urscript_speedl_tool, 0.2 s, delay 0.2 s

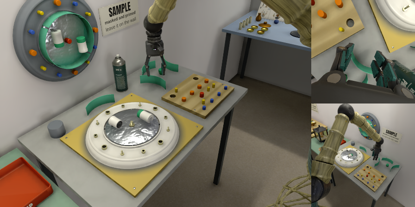R -16 591 1078, 2 99 -10, -100 1 -10, 60. Base. Camera 691, -2 59 81, 100 3 0

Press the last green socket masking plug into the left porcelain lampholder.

speedl(in_tool([-0.073, -0.013, -0.011, -0.26, 0.38, 1.16]), a=5)
rq_move(119)
set_base([0.000, 0.000, 0.00])
